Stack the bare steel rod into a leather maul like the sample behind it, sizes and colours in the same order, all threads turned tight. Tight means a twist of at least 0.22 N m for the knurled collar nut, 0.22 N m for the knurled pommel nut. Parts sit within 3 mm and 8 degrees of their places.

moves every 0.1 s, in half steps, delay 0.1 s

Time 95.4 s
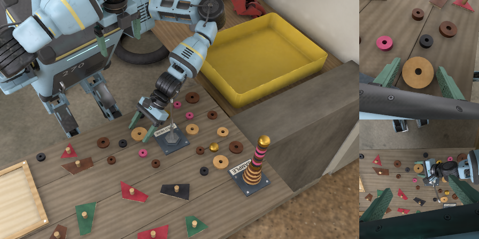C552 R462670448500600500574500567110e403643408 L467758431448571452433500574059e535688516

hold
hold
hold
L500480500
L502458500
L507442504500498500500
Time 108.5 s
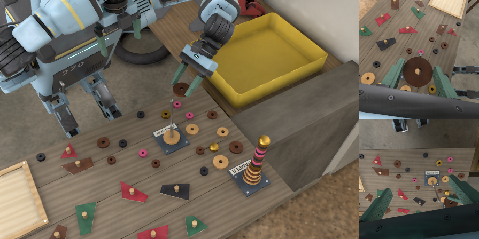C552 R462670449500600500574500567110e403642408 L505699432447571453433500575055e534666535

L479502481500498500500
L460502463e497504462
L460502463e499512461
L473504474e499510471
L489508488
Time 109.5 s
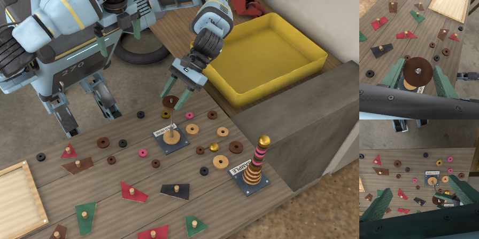C552 R462670448500600500574500567110e403642408 L497710424444566449433500574055e536674529

L503580505481500521500
L503576505479500522500
L503566503482500517500
L503552503488500511500
L502536501495500505500
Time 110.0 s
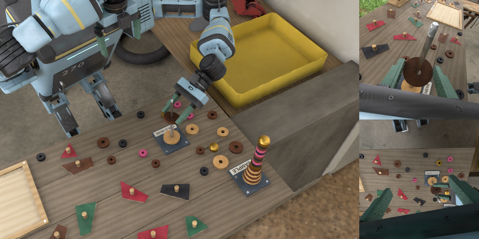C552 R462670448500600500574500567110e403642408 L498728425435547440433500574055e540694535

L500524502
L500518502
L500516500502502500500
L500520500509502494500
L500518500515500486500
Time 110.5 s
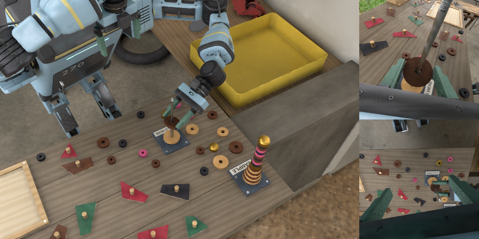C552 R462670449500600500574500567110e403642408 L498733425435548441433500574055e540696534

L500512500518500481500
L500512500518500481500
L500512500511500487500
L500518502
hold
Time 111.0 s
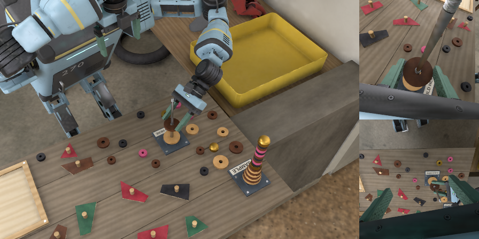C552 R462670449500600500574500567110e403642408 L497735425442561446433501574055e539688530

hold
L503518503
hold
L503518503506500501500
L503514503512500505500
L503512503512500507500
L501514504499500496500
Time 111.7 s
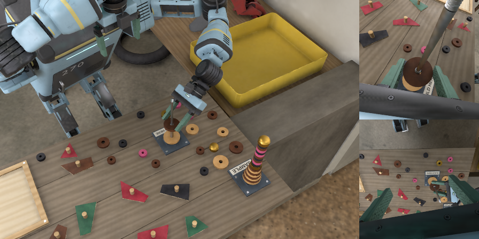C552 R462670449500600500574500567110e403642408 L497735425440561448433497574055e539688529

L501514504485500483500
L501516506493500489500
L502512501507500504500
L501502498508500508500
hold
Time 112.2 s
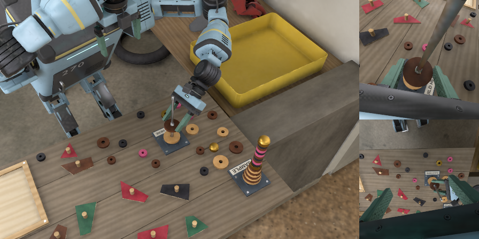C552 R462670448500600500574500567110e403642408 L498738425442562447433501574055e539688530

hold
hold
hold
hold
hold
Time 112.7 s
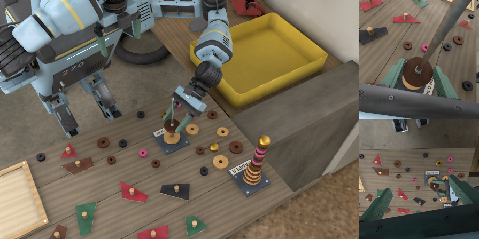C552 R462670448500600500574500567110e403642408 L498737425442562447433500574055e539688530

L502500501
hold
hold
hold
L497520497510500489500
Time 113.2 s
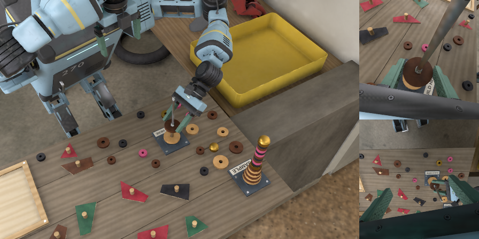C552 R462670448500600500574500567110e403642408 L498737425442562447433500574055e539688530

L494542493518500481500
L495554495513500485500
L498558500
L500548502
L500528500
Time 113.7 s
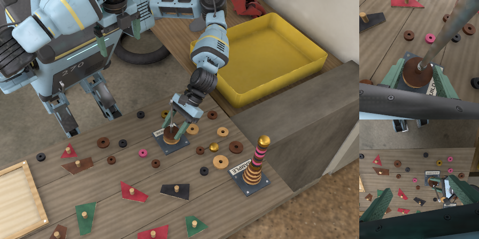C552 R462670448500600500574500567110e403642408 L497749424448571452433500574055e537687523

L498512500
hold
hold
hold
L500508500502500500514
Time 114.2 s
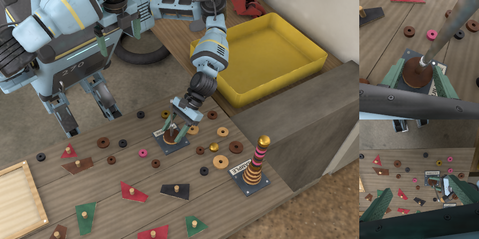C552 R462670449500600500574500567110e403642408 L497751424448571452433500574055e537688523

hold
L500504500
hold
L508494506
L518486516
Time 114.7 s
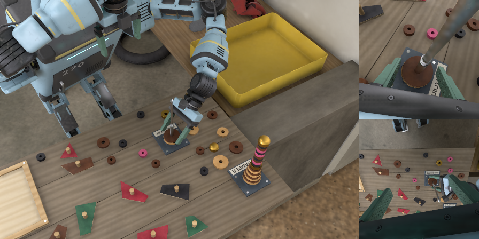C552 R462670448500600500574500567110e403642408 L497752425448571453433500574069e538688524

L529478524500498500500
L536476528500494500500
L550478519500486500497
L567480498500476500500e503494528
L581484478500468500500e500494510
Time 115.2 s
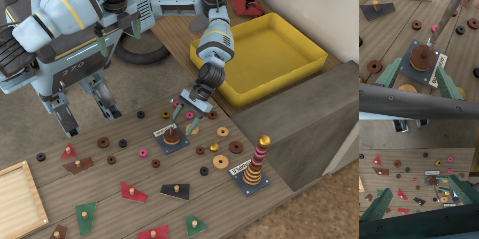C552 R462670449500600500574500567110e403642408 L510746429453571447425500566066e539686532

L590488463500462500500e499494494
L590488449500460498500
L584488440500458498500
L577488436500460498500
L570496433500460498500
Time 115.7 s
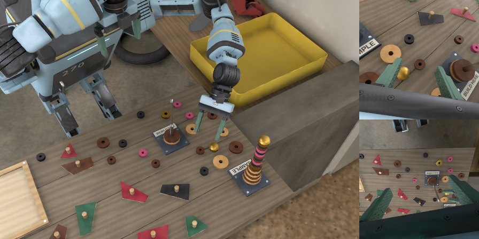C552 R462670449500600500574500567110e403643408 L532742415475571434406500535066e537682526

L556504443500466498500
L537512460500474500500
L521520478500482500500e497514480
L512524489500490498500e502522491
L505518495498494499500e501512496
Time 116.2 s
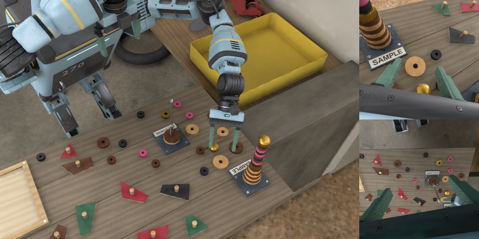C552 R462670449500600500574500567110e403642408 L542746406490571431401500515066e535683517

L501508498e500502500
Le500502502
L500496500500500500500
hold
hold
Re500500500 L494516485e502540493
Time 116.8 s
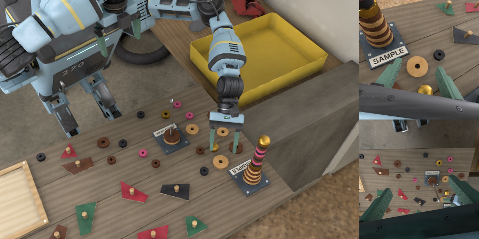C552 R462670448500600500574500567110e403642408 L542747405491571430401500513066e535684517

L493532471e505586486
L498544474e502608491
L501540485e498600499
L501528496e497564503
Le498524500
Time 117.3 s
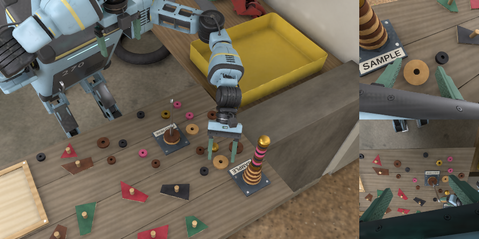C552 R462670448500600500574500567110e403642408 L541756401490571430401500514066e535706515

hold
hold
hold
hold
L500480500
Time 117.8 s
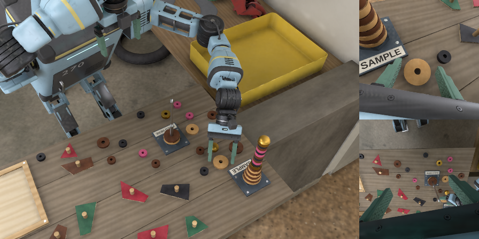C552 R462670449500600500574500567110e403642408 L541756400490571430401500514066e535706515

L500458502e505462503
L501448504e505450505
L501452512500502500500e505452513
L501454539500506500500e511446534
L505456569500508500500e514440566
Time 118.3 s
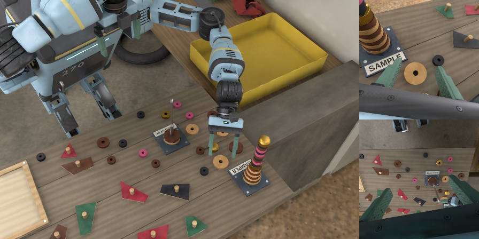C552 R462670448500600500574500567110e403642408 L541745402490571430401500515066e537695519

L508458591500508500500e515450587
Re500502500 L508464601500508500500e511466596
L507470603500510502500e506480598
L507468603500510502500e502494598
L507468603500510500500e496504600
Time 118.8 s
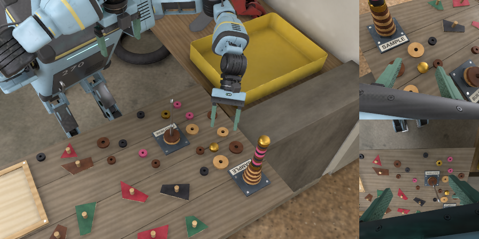C552 R462670449500600500574500567110e403642408 L543735428484570431402500522066e539686545

L509468603502510500500e490506595
L507470597502508501500
L507472589500508502500
L505480569500506500500
L504484549500504500500
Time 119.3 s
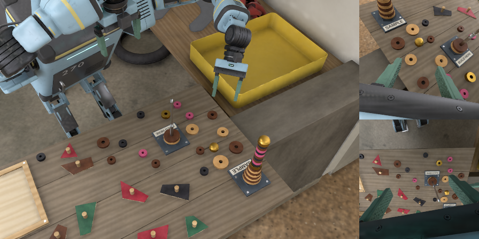C552 R462670449500600500574500567110e403642408 L546727453480570432404500529066e536688567

L502492524
hold
hold
hold
hold
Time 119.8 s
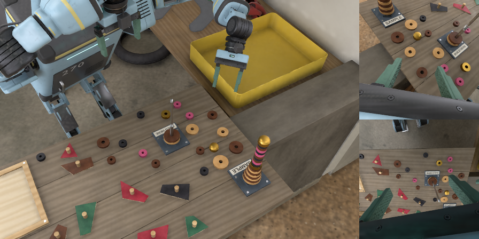C552 R462670448500600500574500567110e403642408 L546726458479571432405500530066e535688569

hold
L502500501
L503500503
L505498505
L508498506501498498500
L510498508501496498500
L511498512501496498500
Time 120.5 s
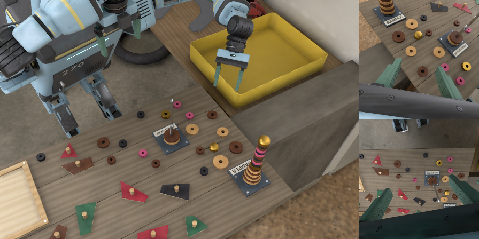C552 R462670449500600500574500567110e403642408 L547725459480571433404501529066e535688570

L514498513501496498500e493490514
L514498515501494498500e493488514
L516496517500494498500e493492514
L519496520500494500500e493494514
L522496521502492500500e493494514
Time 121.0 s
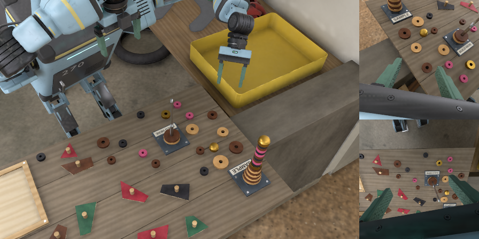C552 R462670448500600500574500567110e403642408 L551725463485572432403503525066e533686574

L522496523501492498500e492494516
L521496526501492498500e490492519
L521498528500490498500e490496519
L523496527500490498500e489496521
L524500529500490500500e489498521
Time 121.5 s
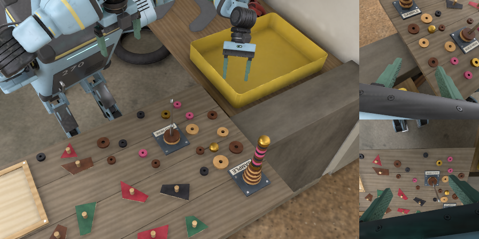C552 R462670448500600500574500567110e403642408 L557724470491572432401504517066e531685579

L524498531500490500500e489500521
L522500532500490500500e489502521
L522502532498490500500e487506524
L520504530498488500500e487504522
L520504530499488502500e489510521
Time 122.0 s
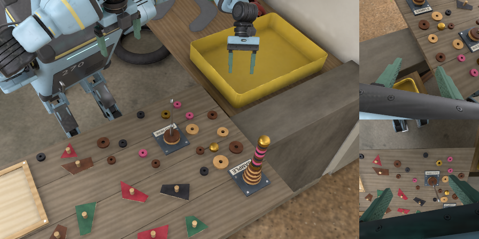C552 R462670448500600500574500567110e403643408 L564724478498572430400504507066e527685585

L517504529497490503500e487510522
L517508527497490503500e487510522
L514510523495490505500e488516519
L512512522495490505500e490522517
L509514518495492505500e489522515
